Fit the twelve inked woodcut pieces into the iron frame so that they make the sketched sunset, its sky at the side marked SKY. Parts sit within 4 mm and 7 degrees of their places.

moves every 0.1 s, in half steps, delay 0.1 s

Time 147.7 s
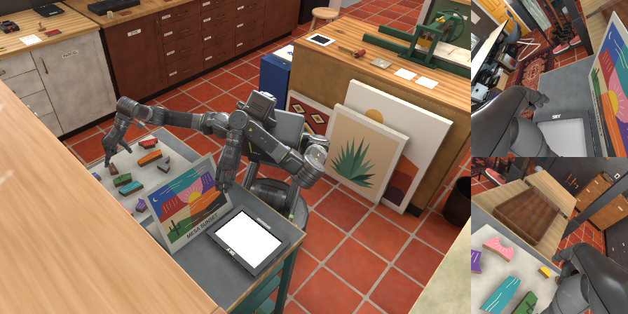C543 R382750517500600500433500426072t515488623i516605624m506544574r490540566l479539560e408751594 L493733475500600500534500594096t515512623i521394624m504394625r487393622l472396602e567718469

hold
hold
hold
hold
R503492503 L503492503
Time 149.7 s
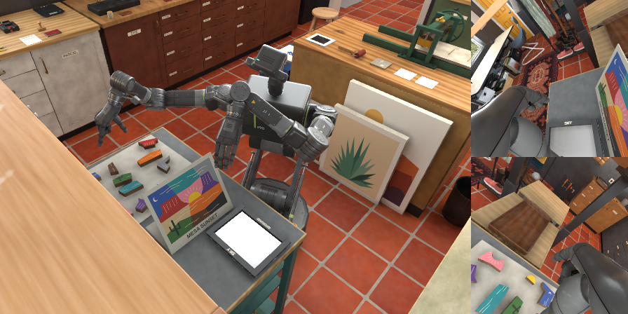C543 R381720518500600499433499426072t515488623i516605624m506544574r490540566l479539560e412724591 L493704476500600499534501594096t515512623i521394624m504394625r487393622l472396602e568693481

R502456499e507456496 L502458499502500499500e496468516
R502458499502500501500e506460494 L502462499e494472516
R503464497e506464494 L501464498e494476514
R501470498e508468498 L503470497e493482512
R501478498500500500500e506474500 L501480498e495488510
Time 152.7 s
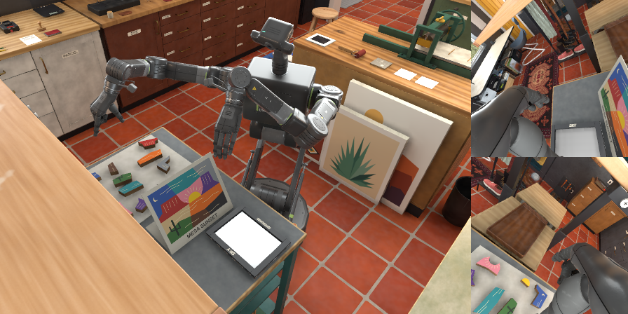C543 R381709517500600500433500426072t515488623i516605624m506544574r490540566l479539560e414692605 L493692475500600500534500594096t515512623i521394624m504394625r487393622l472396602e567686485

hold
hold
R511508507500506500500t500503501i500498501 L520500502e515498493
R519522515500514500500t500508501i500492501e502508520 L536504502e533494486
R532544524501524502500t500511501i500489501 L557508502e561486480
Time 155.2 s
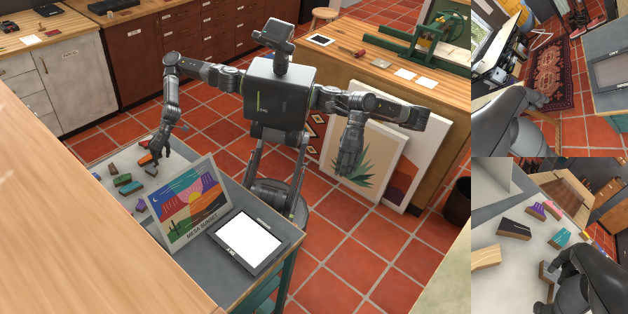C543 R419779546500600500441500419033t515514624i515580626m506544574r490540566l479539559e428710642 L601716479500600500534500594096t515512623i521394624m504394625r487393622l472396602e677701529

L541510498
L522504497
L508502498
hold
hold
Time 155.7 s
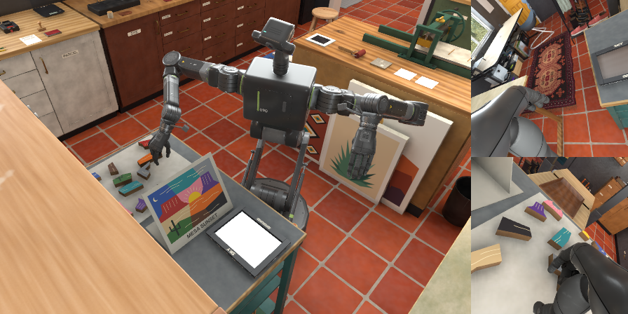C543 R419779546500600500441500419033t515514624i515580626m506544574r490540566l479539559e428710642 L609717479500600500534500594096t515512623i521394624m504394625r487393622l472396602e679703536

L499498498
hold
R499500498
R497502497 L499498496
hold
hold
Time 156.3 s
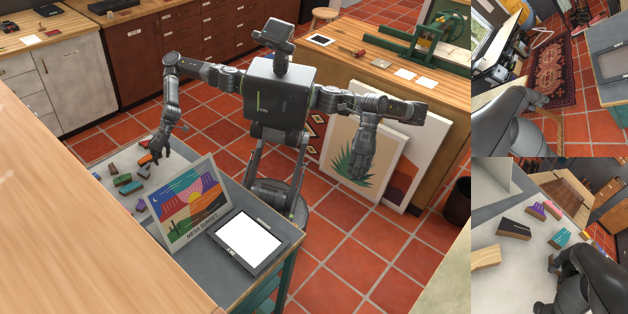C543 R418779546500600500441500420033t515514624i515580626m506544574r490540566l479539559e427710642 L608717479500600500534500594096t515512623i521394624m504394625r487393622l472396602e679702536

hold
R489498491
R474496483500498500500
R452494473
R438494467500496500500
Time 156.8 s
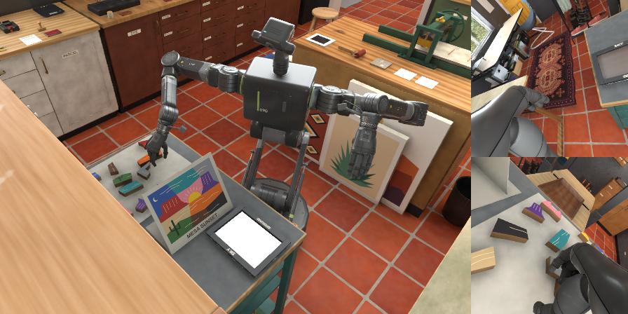C543 R412779542500600500442500419033t515514624i515580626m506544574r490540566l479539559e426709639 L608717479500600500534500594096t515512623i521394624m504394625r487393622l472396602e679702536

R430498461500496500500
R430502463500496500500
R443504469
R458504479
R478502490
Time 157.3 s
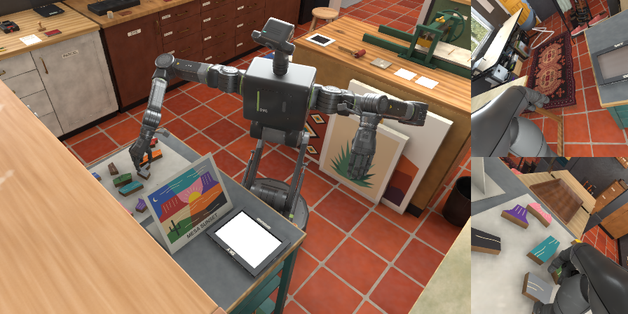C543 R398779535500600500444500417033t515514624i515580626m506544574r490540566l479539559e420706629 L608717478500600500534500594096t515512623i521394624m504394625r487393622l472396602e679702536

R493500496
hold
hold
hold
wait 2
R500506500
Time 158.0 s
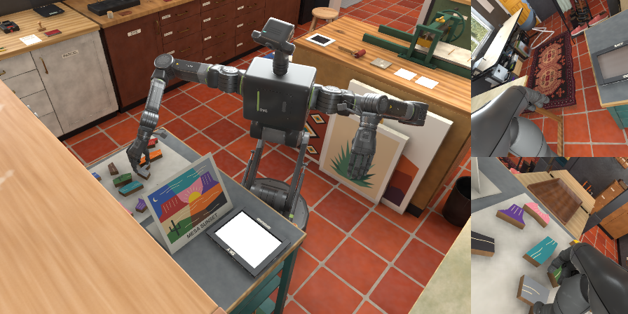C543 R397780535500600500444500417033t515514624i515580626m506544574r490540566l479539559e420706629 L608717478500600500534500594096t515512623i521394624m504394625r487393622l472396602e679702536

R500510500
R499512498
R499510498
R499510498
R499510498
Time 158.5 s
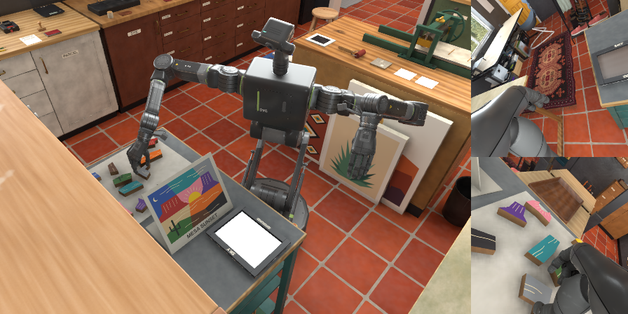C543 R397783534500600500444500417033t515514624i515580626m506544574r490540566l479539559e420706628 L608717478500600500534500594096t515512623i521394624m504394625r487393622l472396602e679702536

R500512500
R500512500
R501510498
R501510498
R499510498
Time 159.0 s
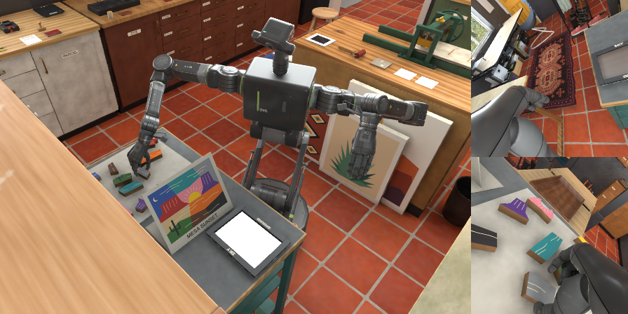C543 R397786534500600500444500417033t515514624i515580626m506544574r490540566l479539559e419706626 L608717478500600500534500594096t515512623i521394624m504394625r487393622l472396602e679702536

R500510500
R502510499
R500510500
R499510498
R499510498
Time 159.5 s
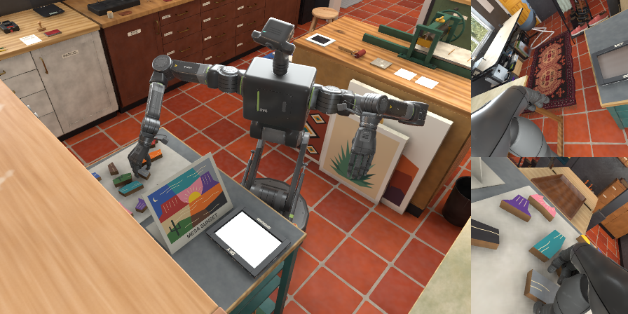C543 R397788535500600500444500417033t515514624i515580626m506544574r490540566l479539559e418706625 L608717478500600500534500594096t515512623i521394624m504394625r487393622l472396602e679702536

R499510498
R500510500500498500500
R500512500
R500512500
R501510498
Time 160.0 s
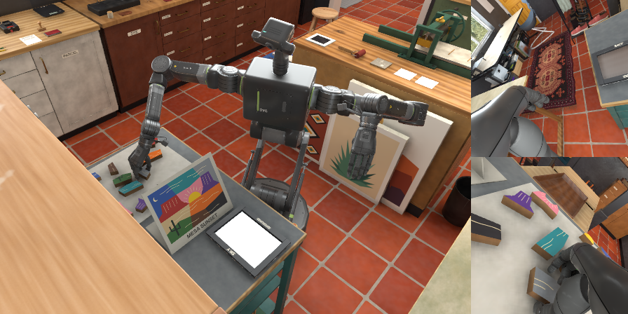C543 R397792535500600500444500417033t515514624i515580626m506544574r490540566l479539559e418706624 L608717478500600500534500594096t515512623i521394624m504394625r487393622l472396602e679702536

R501510498
R500498500
hold
hold
R499500498
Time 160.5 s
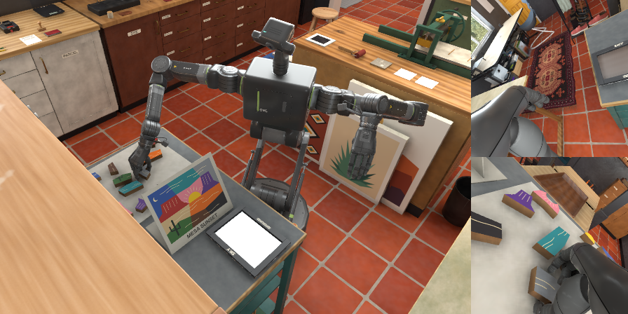C543 R397792534500600500444500417033t515514624i515580626m506544574r490540566l479539559e418706623 L608717478500600500534500594096t515512623i521394624m504394625r487393622l472396602e679702536

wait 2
R502492499
R502486499
R499482498
R499486498
R499492498
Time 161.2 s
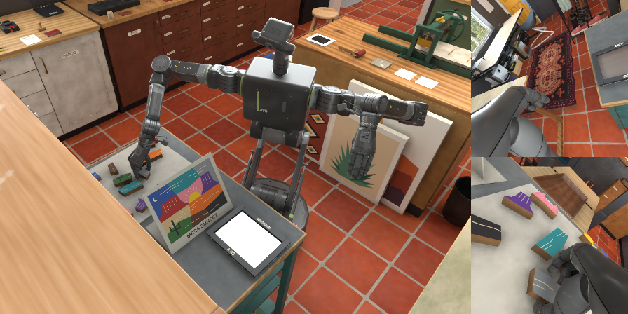C543 R397789534500600500444500417033t515514624i515580626m506544574r490540566l479539559e418706625 L608717478500600500534500594096t515512623i521394624m504394625r487393622l472396602e679702536

hold
hold
Rt500503500i500497500
Rt500509500i500491500
Rt500512500i500488500
Rt500511500i500487500
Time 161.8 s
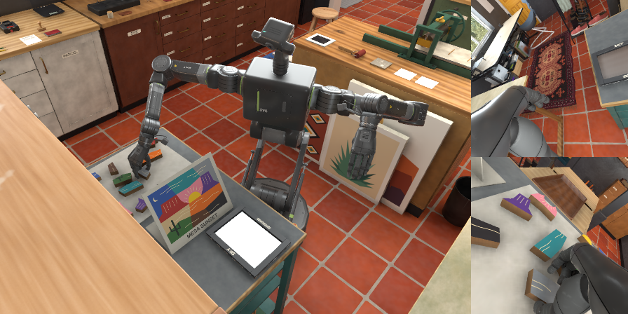C543 R397789534500600500444500417026t515519624i515574626m506544574r490540566l479539559e418706625 L608717478500600500534500594096t515512623i521394624m504394625r487393622l472396602e679702536

Rt500509500i500494500
Rt500501500i500496499
Rt500506498i501491497m500500498r500501498l500500498
Rt501511497i502485496m500500497r500500497l501500497
Rt501513496i502486496m500500497r500500497
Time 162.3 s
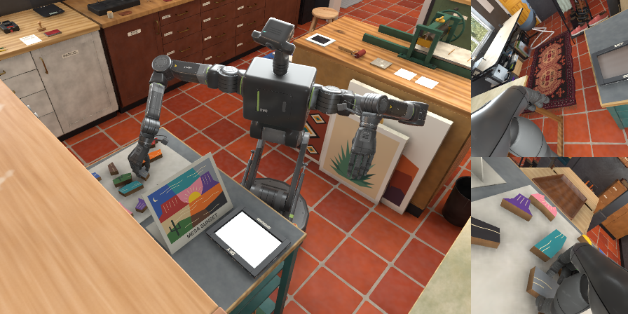C543 R397789534500600500444500417019t515522624i515568625m506544573r490540565l478539558e418706625 L608717478500600500534500594096t515512623i521394624m504394625r487393622l472396602e679702536

Rt501516496i502485496m500500497r500500497l501501497
Rm500500497r500500497
Rt501515497m500500497r500500497l500500498
Rm500500497r500500497l500500498
hold
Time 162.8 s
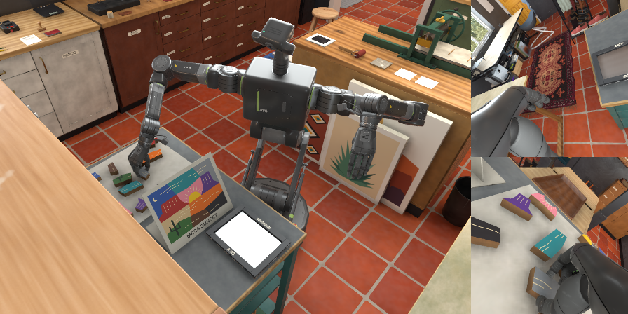C543 R397789534500600500444500417018t515523624i515568625m506544569r490540560l479540554e418706625 L608717478500600500534500594096t515512623i521394624m504394625r487393622l472396602e679702536

Rm500500497r500501497l500501498
hold
R500494500m500500497l500501498
R500480500r499501499
R501460498500502500500
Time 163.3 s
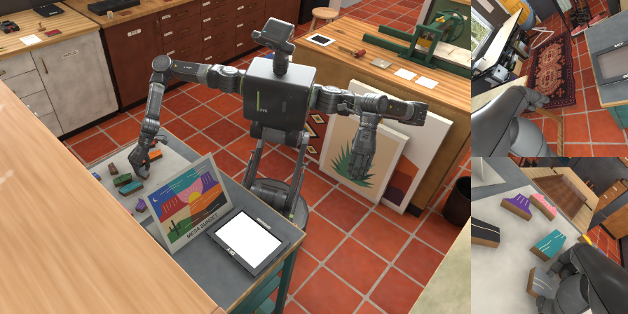C543 R397788535500600500444500417018t515523624i515568625m506544564r490541557l478541551e419706626 L608717478500600500534500594096t515512623i521394624m504394625r487393622l472396602e679702536

R505434494500510500500m500501499r500501499l500501499
R508414491502522499500
R516396485502540499500
R526384475502554499500r499501499
R535376464501560502500
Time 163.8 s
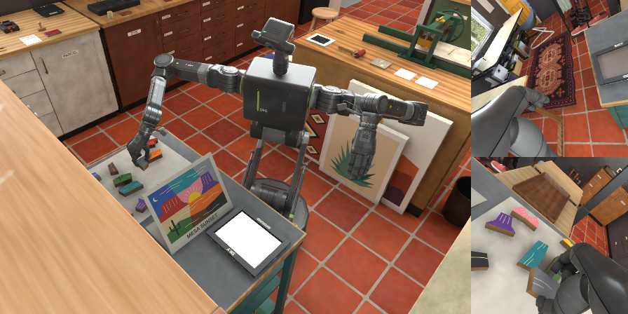C543 R400765532500600500425500434019t515523624i515568625m506545563r490542556l478542551e419705626 L608717479500600500534500594096t515512623i521394624m504394625r487393622l472396602e679702536

R544376458501562502500
R555382448502560499500
R565390439502558499500e476442367 Le500502500
R575404429502552499500e491430352
R581414423502546501500e505426350
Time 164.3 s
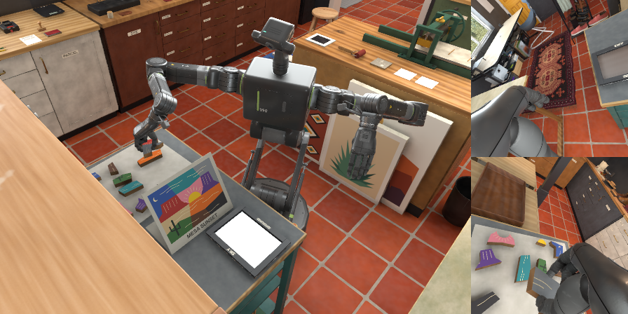C543 R415736519500600499402500480019t515523624i515568625m506545563r489543555l478542550e414694599 L608717478500600500534500594096t515512623i521394624m504394625r487393622l472396602e679703535

R592432418502536499500e524424351
R597444412502530499500e544408361
R599458412502524499500e565398370
R601468411500518500500e584396383
R601480411500512500500e599406391
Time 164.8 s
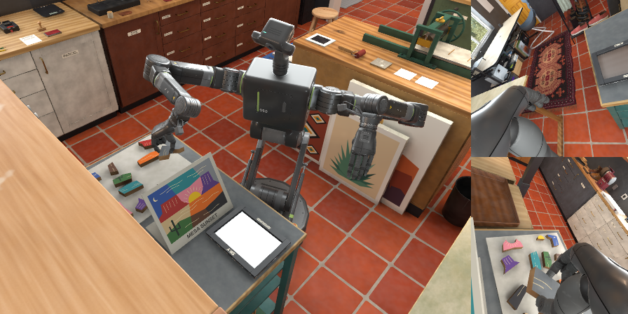C543 R440723497500600501400500505019t515523624i515568625m506545563r489543555l478542550e427670564 L608717478500600500534500594096t515512623i521394624m504394625r487393622l472396602e679703535

R601492411500508500500e598438397
R600504409498500501500e594476396
R601520411499494498500e584506404
R595538415499486498500e576522414
R589556421498476499500e567534425
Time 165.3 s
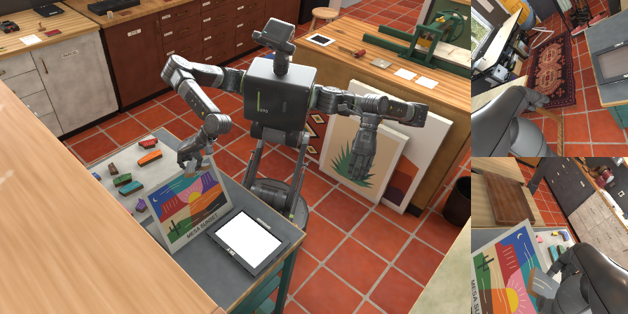C543 R466726474500600501400500505019t515523624i515568625m506545563r489543555l478542550e451665538 L609717478500600500534500594096t515512623i521394624m504394625r487393622l472396602e679703535

R582574427498466499500e553552434
R571590437498460499500
R561604446498454501500
R551614455498448501500
R540620465499444498500
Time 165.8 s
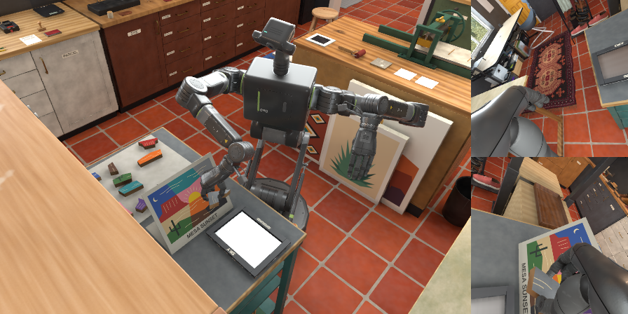C543 R486754456500600501407500465019t515523624i515568625m506545563r489543555l478542550e462679525 L609717478500600500534500594096t515512623i521394624m504394625r487393622l472396602e679703535

R530622474499442498500
R522610483498448499500e485572492
R514594490498456499500
R506568494498466499500e484554501
R503544497498476501500e485546505
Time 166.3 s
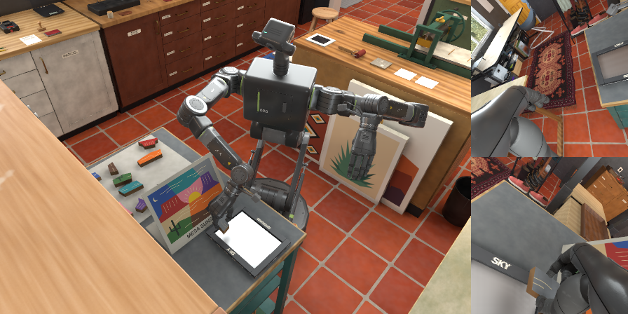C543 R491777452500600501425501434019t515523624i515568625m506545563r489543555l478542550e460696522 L608717478500600500534500594096t515512623i521394624m504394625r487393622l472396602e679703535

R501522502
R497508503
hold
R499498502
hold
hold
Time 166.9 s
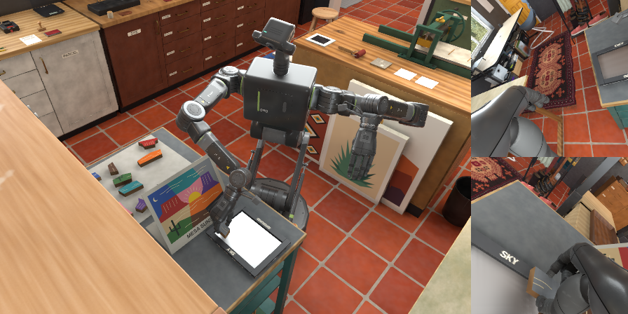C543 R491780452500600501429500430019t515523624i515568625m506545563r489543555l478542550e459700523 L609717478500600500534500594096t515512623i521394624m504394625r487393622l472396602e679703535

hold
R497496505
hold
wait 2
R504506505500496500500
R509518508500492500500
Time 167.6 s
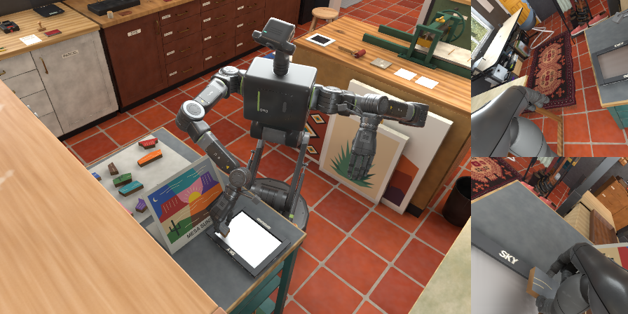C543 R492780453500600500429500429019t515523624i515568625m506545563r489543555l478542550e458700523 L609717478500600500534500594096t515512623i521394624m504394625r487393622l472396602e679703535

R507528508
R501532504
R499528502
R499522502
R494510502
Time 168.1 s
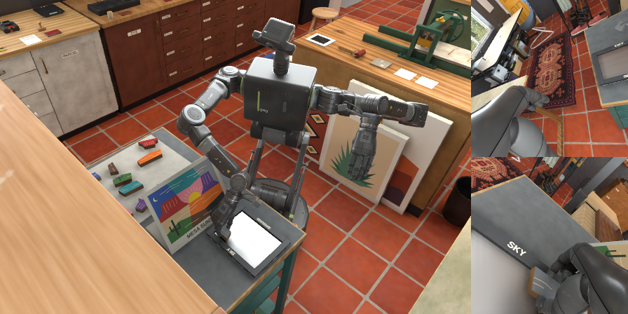C543 R492788454500600501431500427019t515523624i515568625m506545563r489543555l478542550e459705523 L609717478500600500534500594096t515512623i521394624m504394625r487393622l472396602e679703535

R488504502
R486502502
R490502503
R494500502
hold
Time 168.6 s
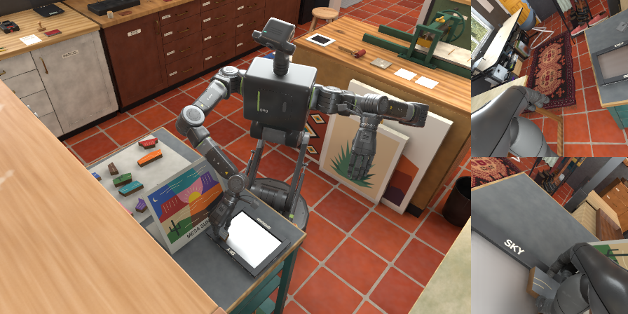C543 R490789453500600501431500427019t515523624i515567625m506545563r489543555l478542550e458706523 L609717478500600500534500594096t515512623i521394624m504394625r487393622l472396602e679703535

hold
Rt501511498i501490498
Rt500504499i500496499
Rt500499500i500501500
Rt500499500i500501500
Rt500498500i500502500
Rt500498500i500502500
Rt500495500i500507500m500500502r500499502l500499501
Rt500491500i500510500m500499505l501497503
Rt500494500m500500506r500500505l500499504
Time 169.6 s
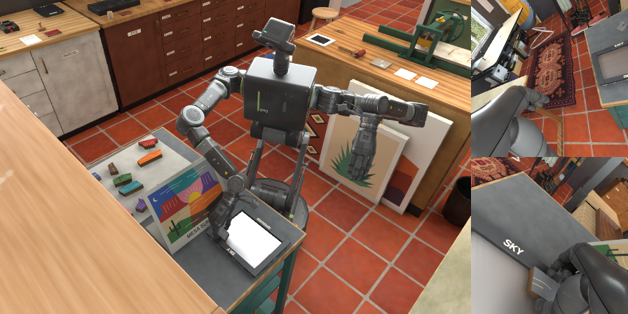C543 R490789453500600501431500427029t515516624i515576625m506545565r490542557l478541552e458706523 L609717478500600500534500594096t515512623i521394624m504394625r487393622l472396602e679703535

Rm500500506r500499504l501499506
Rm500500506r500499507l501499505
Rm500499505l500500503
Rr500499504l500500502
hold
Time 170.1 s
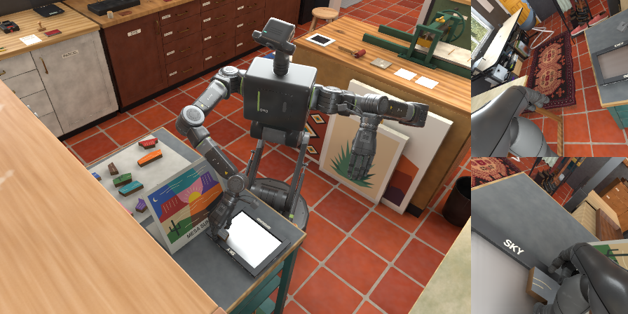C543 R490789453500600501431500427034t515513624i515580625m506543574r490540565l478540558e458706523 L609717478500600500534500594096t515512623i521394624m504394625r487393622l472396602e679703535

R499494502
R499480502l501500501
R499458502e494470502
R500430500500496500500e488452508
R500408500500490500500e485444511
R498384501499484498500e473430523
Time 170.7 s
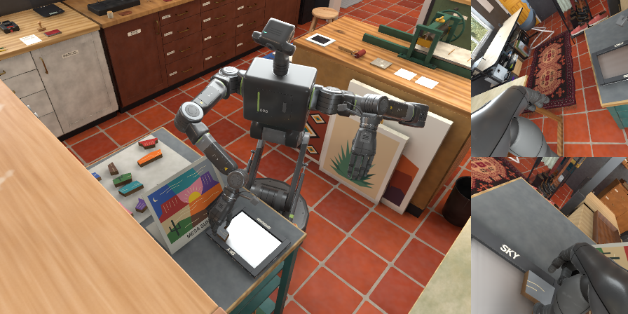C543 R490776453500600500434500425034t515513624i515580625m506543574r490540566l479540559e456697525 L609717478500600500534500594096t515512623i521394624m504394625r487393622l472396602e679703535

R494372506500478500500e468428531
R483366512500472500500e459424544
R470368518500470500500e452430554
R452378529502468499500e440442570
R438388538502466499500e435454580
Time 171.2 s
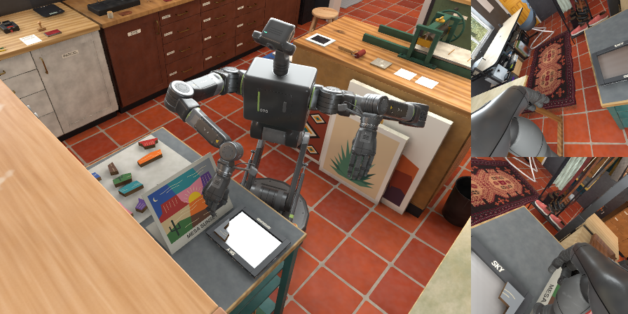C543 R486747456500600500451500413034t515513624i515580625m506543574r490540566l479540559e444679537 L609717478500600500534499594096t515512623i521394624m504394625r487393622l472396602e679703535

R420400547499466498500
R410418554499468498500
R398438562500468500500
R391454567502468499500e436514607
R385470568502472499500e445524607
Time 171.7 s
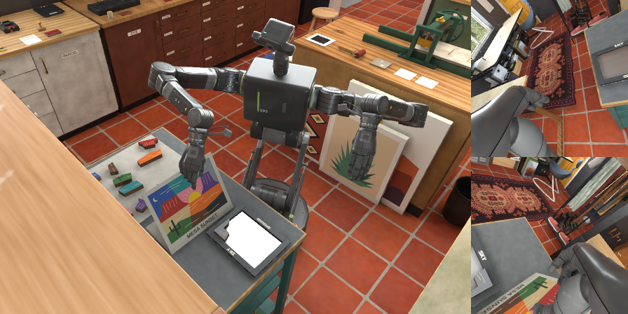C543 R464725469500600500478500402034t515513624i515580625m506543574r490540566l479540559e425677563 L608717478500600500534500594096t515512623i521394624m504394625r487393622l472396602e679703535

R385478568500474500500e454530604
R383494569500474500500e463536599
R383500569500474500500
R385514568501472502500
R385526568501472502500
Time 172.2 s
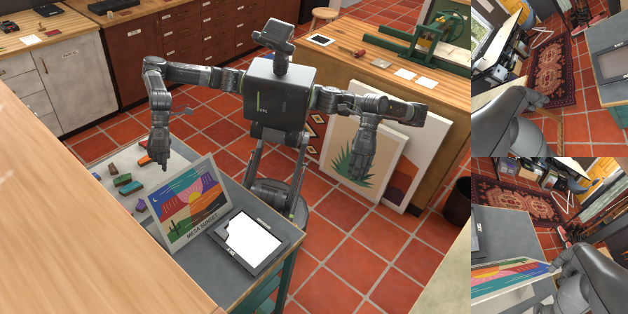C543 R434722486500600500502500400034t515513624i515580625m506543574r490540566l479540559e415687587 L608717478500600500534500594096t515512623i521394624m504394625r487393622l472396602e679703535

R389540567502470499500
R396552563502470499500
R402566557500468500500
R409580553501468502500e498524521
R420594547501468502500e498518507
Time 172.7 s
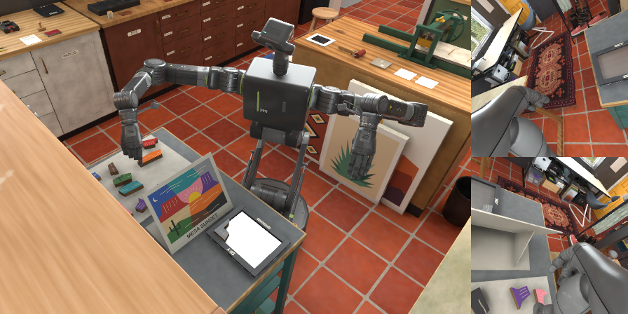C543 R406736502501600500528500404034t515513624i515580625m506543574r490540566l479540559e413696599 L608717478500600500534500594096t515512623i521394624m504394625r487393622l472396602e679703535

R429606542501470502500 Le499496504
R443616534500470500500
R452616529500470500500
R465612521501474502500
R475600514499478502500
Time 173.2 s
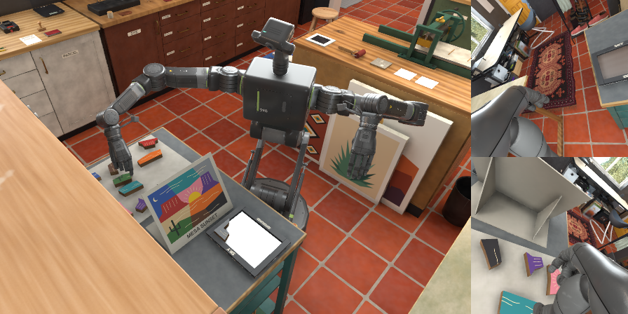C543 R390764511501600501553500415034t515513624i515580625m506543574r490540566l479540559e413704593 L608717478500600500534500594096t515512623i521394624m504394625r487393622l472396602e679702536

R484576509499484502500
R492552507500490500500
R497524503500494500500
hold
R500498500
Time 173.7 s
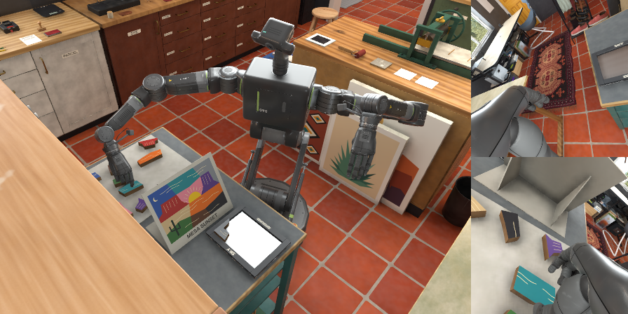C543 R387779513500600500562500421034t515513624i515580625m506543574r490540566l479540559e414709587 L608717478500600500534500594096t515512623i521394624m504394625r487393622l472396602e679702536

hold
R502500499
R503514497
R503528497
R503536497
R502536499
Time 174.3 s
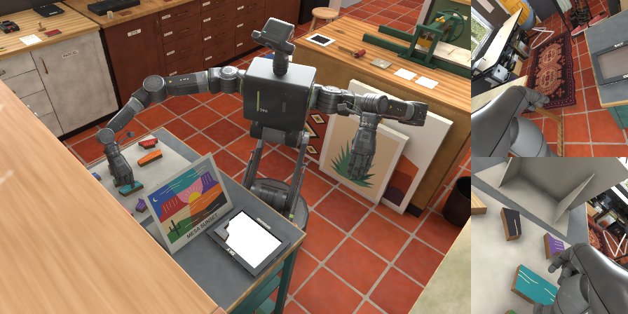C543 R387783512500600500562500421034t515513624i515580625m506543574r490540566l479540559e414711585 L608717478500600500534500594096t515512623i521394624m504394625r487393622l472396602e679702536

R500528500
R500516500
R500506500
hold
hold
